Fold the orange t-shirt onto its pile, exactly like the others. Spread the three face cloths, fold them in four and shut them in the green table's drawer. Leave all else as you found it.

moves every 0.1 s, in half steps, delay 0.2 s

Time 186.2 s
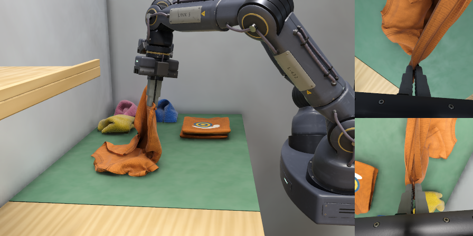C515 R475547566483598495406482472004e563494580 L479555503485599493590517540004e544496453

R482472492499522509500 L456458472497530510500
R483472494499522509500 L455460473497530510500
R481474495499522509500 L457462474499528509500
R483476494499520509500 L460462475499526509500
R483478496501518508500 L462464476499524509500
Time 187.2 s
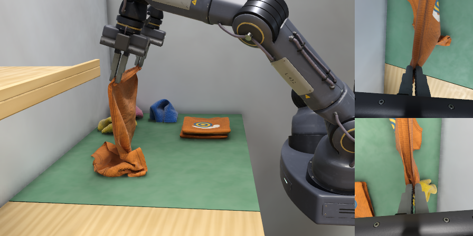C515 R465535563467594503406467507003e560494573 L456536490469595503595531494004e541500450

hold
hold
hold
R503496503 L502494499
R503486503e496490495 L502486499e496492500
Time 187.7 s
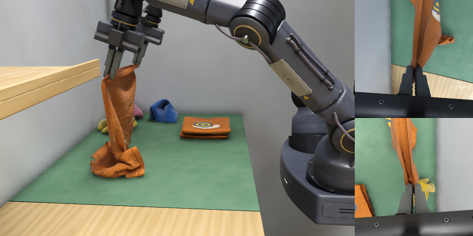C515 R463533562466594504407465511003e560494572 L454534489467594504594533488004e540501451

R503474503e496476495 L503474501e497478497
R503462501e497464497 L504462498e499464498
R503454501e495462498 L504454498e499460503
R503444501e492462497 L502444499e497458508
R503448501e492462497 L503448501e496460506
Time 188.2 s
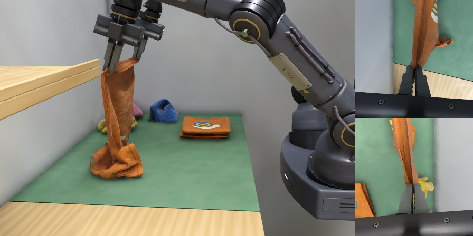C515 R463528563466594504407465511003e560489571 L454529489467594504594533488004e540497451

R503456501e495462498 L503456501e496460502
R503458501e495462498 L502458499e498460501
R503456501e496462500 L501456497e498460501
R503456501e495460498 L504454498e498458501
R503456501e495460498 L504456498e498458501
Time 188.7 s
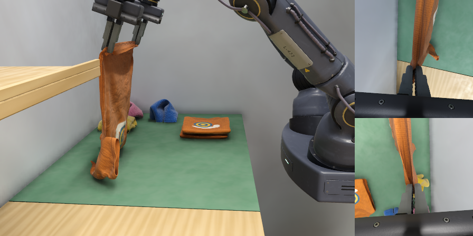C515 R463516563466594504407466511003e559478571 L454516489467594504594533489004e540485451

R504456500e495462498 L502456499e498460501
R503458501e496462500 L502458499e498460501
R503458501e496460500 L502458499e498460501
R503458501e496462500 L502456499e498460501
R504456500e495462498 L502456499e496460502
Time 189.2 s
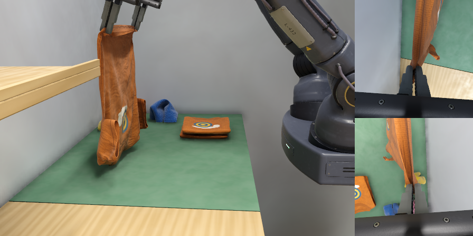C515 R463504563466594504407465511003e559467571 L454505489467594504594533488004e540474451

R503456501e495462498 L504458500e498460501
R503454501e495462498 L504456498e498460501
R503458501e496462500 L502456499e498460501
R504464500e498460501 L502462499e497460499
R504474500e498462501 L503474501e498464494
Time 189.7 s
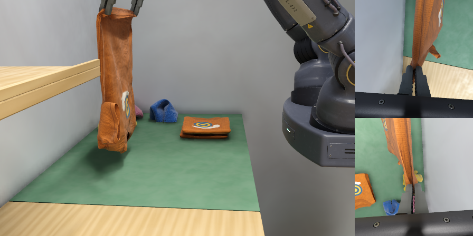C515 R463493563466594504407465511003e559456571 L454493489467594504594533489004e540462451

R503486501e498480501 L504486498e498480496
R503494501
hold
hold
L503496501
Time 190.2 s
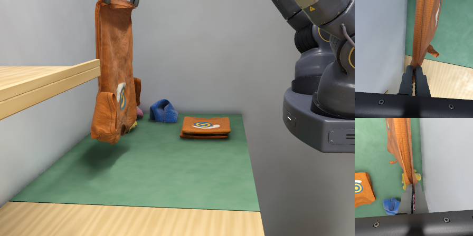C515 R463488563466594504407465511003e560448571 L454488488467594504594533489004e540455450

hold
hold
hold
hold
hold
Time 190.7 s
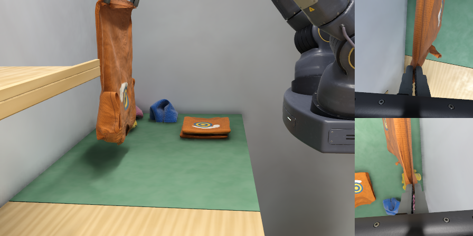C515 R463487563466594504407465511003e560448571 L454488489467594504594533489004e540455451

hold
hold
hold
hold
hold
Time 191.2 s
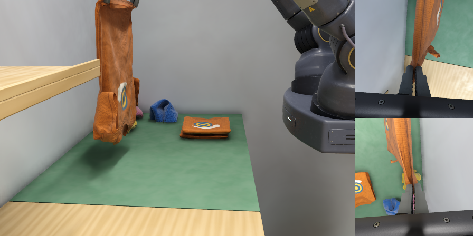C515 R463487563466594504407465511003e560448571 L454488489467594504594533489004e540455451

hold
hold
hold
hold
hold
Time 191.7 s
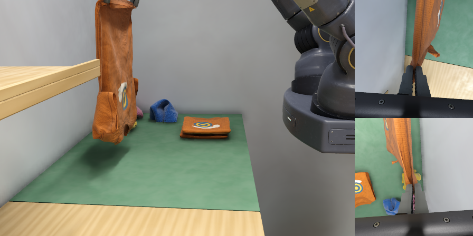C515 R463487563466594504407465511003e560448571 L454488489467594504594533489004e540455451

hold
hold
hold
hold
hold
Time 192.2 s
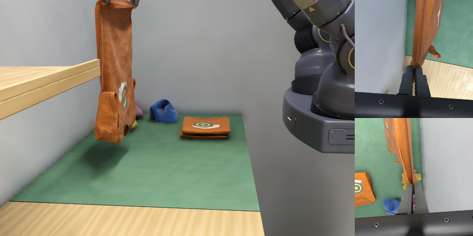C515 R463487563466594504407465511003e560448571 L454488489467594504594533489004e540455451

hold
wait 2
R481498501500500506500 L482498499501500508500
R457500500502500514500 L460500501502500516500
R439504499504500520500 L440502501502500521500
R428504499503500523500 L430502503503500524500
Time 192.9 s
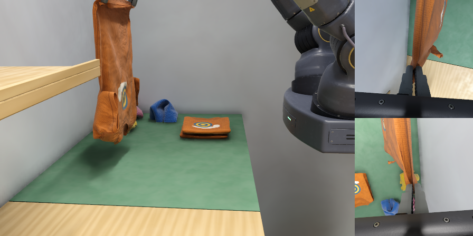C515 R460487563463593504408463511003e559449571 L451488489463593504592537489004e539455451

R428504499503500524500 L430500503504500526500
R433504499503500524500 L434500503502500525500
R448504499502500521500 L450502503502500521500
R466506501501500513500 L467506503502500514500
R489516500 L489516500
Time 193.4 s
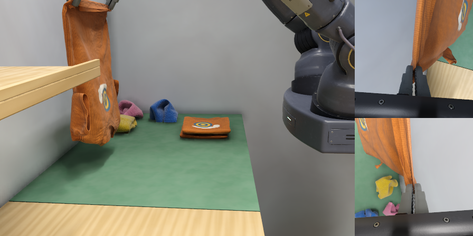C515 R442489562445583507417445510003e551455568 L433489489446584507583555490004e535460454

R510530498500500500500 L510528498500500500500
R527544498500500496500 L526542496500500494500
R535554497499500492500 L535554497499500492500
R537556496499500492500 L537556496499500492500
R537552496499502492500 L539552495499500492500
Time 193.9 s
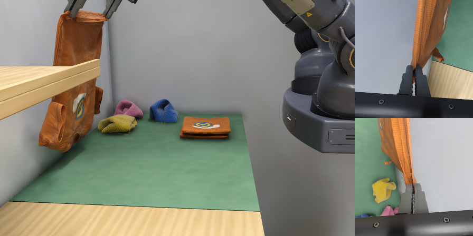C515 R442497562444583507418444509003e552455569 L433497489444583507582556490004e535460451

R539544495499500492500 L539546495499500492500
R542544496498500490500 L540544497499502492500
R542542498498500490500 L542542496498500490500e504502479
R542540496499500492500 L541540494498500490500e505500481
R543540495501500491500 L543540494499500492500
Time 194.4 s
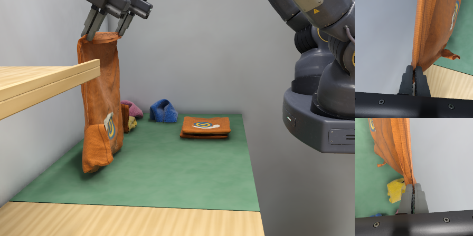C515 R452510561451587506413451511003e557450572 L443510488451587506586550489004e539458444

R545538495501500491500 L545538495499500492500
R548538496499500492500 L547538494499500492500
R546536496499500492500 L546538496499500492500
R545536495498500490500 L546536496498500490500
R547536494498500490500 L547536494498500490500
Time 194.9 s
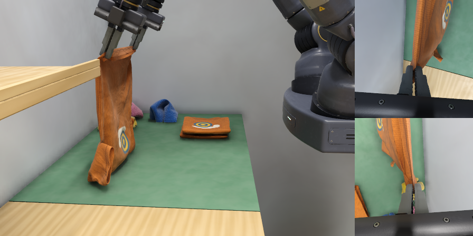C515 R463521559458591505410458511003e561447573 L454521487458590505590543489004e542456440

R548538496499500492500 L547538494498500490500
R548536496499500492500 L547536494501500491500
R548538496499500492500 L548538496501500491500
R545538495499500492500 L545538495499502492500
R543538495499500492500 L543538495499500492500
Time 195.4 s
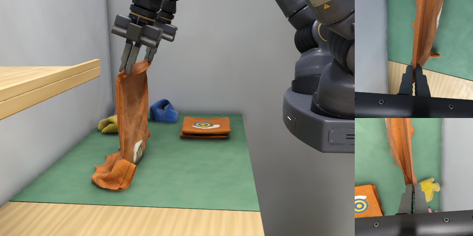C515 R475532558465594504407465511003e564445574 L466532485465594504593535489004e545454437

R543538495501500491500 L543538495499500492500
R543538495499500492500 L543538495499500492500
R543540495499500492500 L543538495499500492500
R544540497499500492500 L545540495499500492500
R544540497499500492500 L543540495499500492500
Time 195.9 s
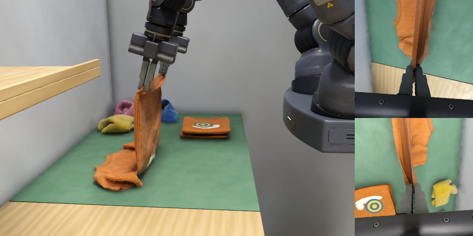C515 R486542556473596503405472512003e566444575 L477542484472596504595528489004e547453435

R543538495499500492500 L543538494499500492500e494510491
R545540495499500492500 L543540495499500492500
R543538495499500492500 L543538495499502492500
R544540497499500492500 L545540495499500492500
R543540495500500494500 L543540495499500492500
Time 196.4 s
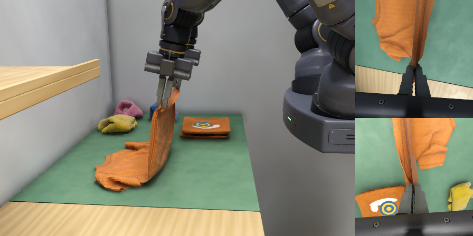C515 R497553555480598502403480512003e565445574 L488554483479598503597521488004e547454434

R543538495500500494500 L542538496499500492500
R545538495499500492500 L543540495499500492500
R543538495499500492500 L545540495499500492500
R543540495500500494500 L545538495
R546540496500500494500 L545538495500500494500
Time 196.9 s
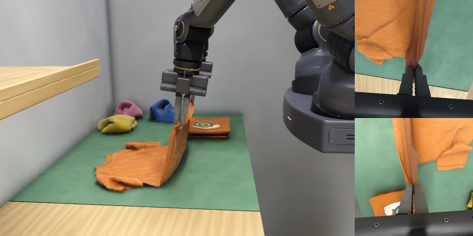C515 R508564554486599501402486512003e563446573 L499565481486599502598514488004e545455434

R546538496500500494500 L543538495500500494500
R543538495500500494500 L543538495497500493500
R545538495500500494500 L545538495498500494500
R545536495500500494500 L545536495500500494500
R548536496500500494500 L547538494500500494500
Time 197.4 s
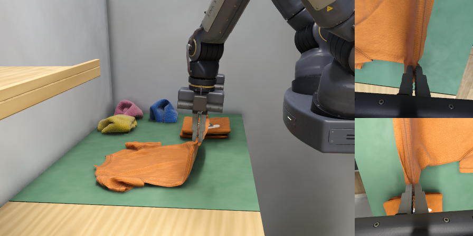C515 R520575552492600501401492512003e559448570 L511575480492600501599508488004e542457435

R545538495500500494500 L545538495499500492500
R545538495500500494500 L545536495500500494500
R545536495500500494500 L546536496500500494500
R546536496 L546536496e479520511
R546538496499500498500 L545540495
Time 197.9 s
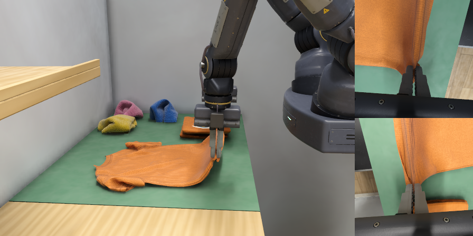C515 R531585551498600501401498512003e554452565 L522586478497600501599503488004e538461438

R548540496499500498500 L547542494499500498500
R546542496 L547542494
R544540497 L543540494
R538534498 L538534493
R523520497 L524520497
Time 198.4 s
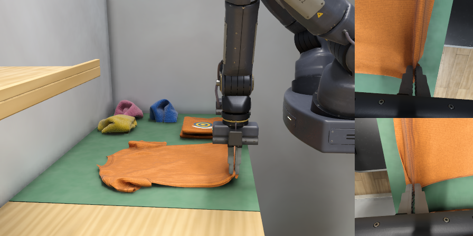C515 R543596550500600500401500512003e548459554 L534597477500600500599501488004e532466443

hold
hold
hold
hold
hold
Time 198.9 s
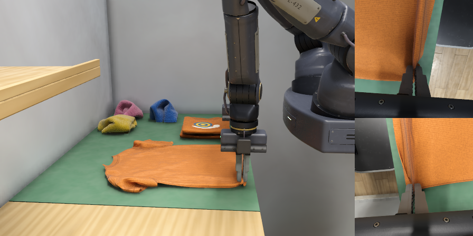C515 R547600549500600500401500512003e546463547 L538600476499600500599501488004e528471443

R502500504 L501500502
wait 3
R503500501
L502500499
R503502501
L502502499
hold
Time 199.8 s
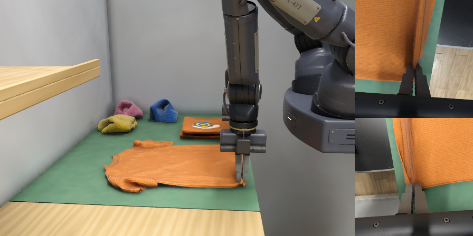C515 R547600549500600500401500512003e545463547 L538601477499600500599501488004e528472444

R501502502
R503500501500500500505 L504502500500500500510
R504498500 L506502500500500500504
R506496500500500500508 L508502499500500500507
R508498499 L509500501
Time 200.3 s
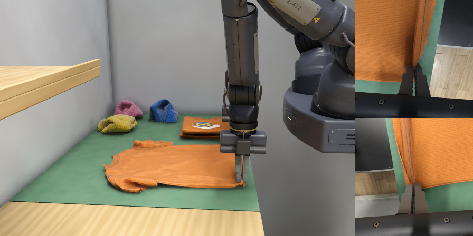C515 R547601549500600500401500512003e545464547 L538601477499600500599501488007e528472443

R508500499500500500511 L507500501
R507502501 L506502500
R507502501500500500505 L508502499500500500511
R508502499 L508502499
R508500499500500500506 L506500500500500500505
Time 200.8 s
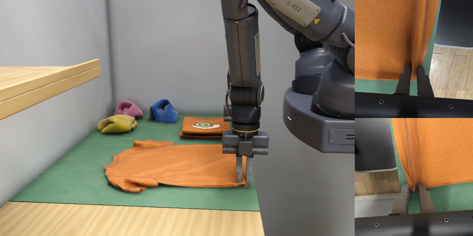C515 R549601549500600500401500512021e545464546 L539602476499600500599501488018e527473443

R506500500 L507500501
R506502500500500500505 L509500501500500500505
R506502500 L509502501
R506502500
hold
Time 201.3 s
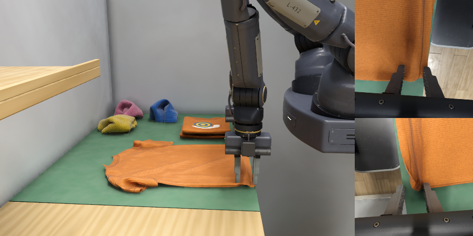C515 R550601549500600500401500512032e545465544 L541602476500600500599500488032e527474442

L502500499
R503500501
hold
L503500501
hold
R501484502 L503484501
R501458502 L502454499
R501444502 L500438500
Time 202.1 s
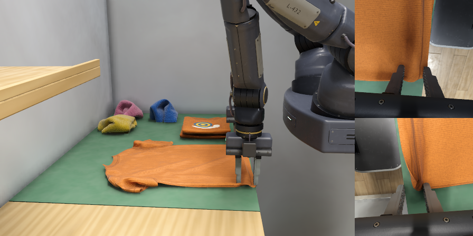C515 R551602549500600500401500512032e545465543 L541603476500600501599500488032e527475442

R499448503500502500500 L500444500500498500500
R491458504500506500500 L493458499500494500500
R484468504498512501500 L485468495500490500500
R476472505498516501500 L477470496500484500500
R471474508498522501500 L471472497502478499500
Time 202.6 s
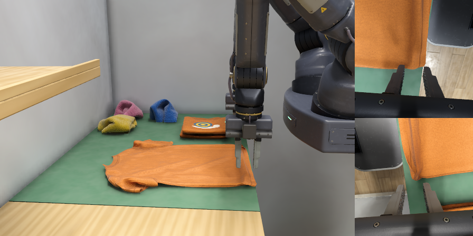C515 R550590549500600500401500514032e553453553 L540590476499600501600501490032e536461443

R465476510498526501500 L464476495502474499500
R459476510498532501500 L457478494503470501500
R453478511499534503500 L453478495503466501500
R451482511499534503500 L451482496503464501500
R449484512496536502500 L447484496503462501500
